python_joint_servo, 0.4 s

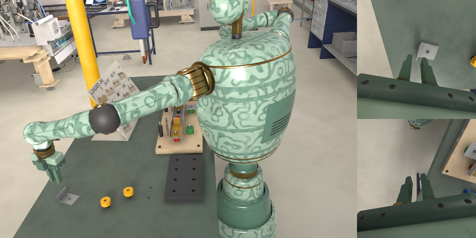R joints 123 69 -115 134 -114 101 -134, 338 -280 1079, 0 0 -100, 25 97 0, 20. L joints 72 87 -86 62 -106 86 -113, 335 694 953, 1 -2 -100, -88 -47 0, 20. Torso joints 381. Base. Camera -673 888 1693, 67 -54 -50, -66 -75 -8
right.servo_j([2.142, 1.197, -2.010, 2.340, -1.986, 1.760, -2.336])
right.gripper.move(0.020)
left.servo_j([1.252, 1.510, -1.499, 1.082, -1.846, 1.496, -1.975])
left.gripper.move(0.020)
torso.move(0.381)
base.move(0.000, 0.000, 0.000)

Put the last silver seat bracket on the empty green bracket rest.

left.servo_j([1.213, 1.513, -1.514, 1.091, -1.803, 1.428, -1.948])
left.gripper.move(0.018)
